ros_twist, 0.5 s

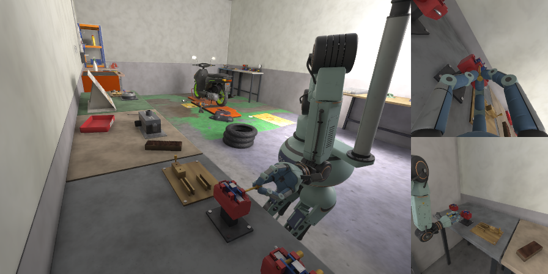R 408 355 107, 95 31 4, 25 -83 51, 4, tips 0 -10 146, 10 5 146, -7 4 146. Base. Camera 658 754 428, -21 -90 -38, -98 21 4

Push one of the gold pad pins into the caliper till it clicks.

twist: {linear: {x: 0.033, y: 0.011, z: 0.000}, angular: {x: 0.01, y: -0.02, z: -0.02}}
gripper: {position: 0.016}
thumb: {thumb_x: 0.000, thumb_y: 0.000, thumb_z: 0.000}
index: {index_x: 0.000, index_y: 0.000, index_z: 0.000}
middle: {middle_x: 0.000, middle_y: 0.000, middle_z: 0.000}
cmd_vel: {linear: {x: 0.000, y: 0.000}, angular: {z: 0.000}}
